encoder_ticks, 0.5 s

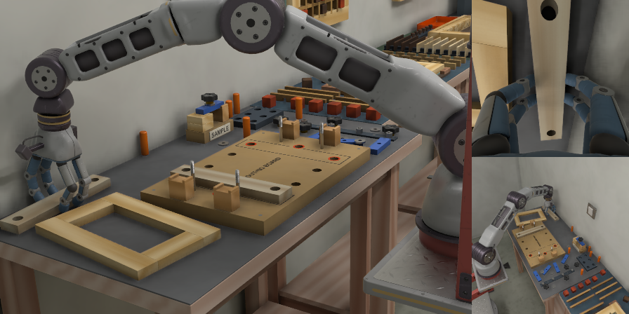R joints -28 55 55 -2 65 25, 984 348 -10, 10 1 -99, 99 7 10, 40, tips 18 -28 146, 18 28 146, -18 28 145, -18 -28 145. Torso joints 324. Base. Camera -60 1215 531, 55 -77 -34, -82 -57 -5
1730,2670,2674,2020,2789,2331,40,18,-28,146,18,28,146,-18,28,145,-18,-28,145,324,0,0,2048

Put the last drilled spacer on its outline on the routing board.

1779,2562,2809,2028,2760,2204,25,18,6,130,18,-19,120,-18,-19,121,-18,18,120,324,0,0,2048
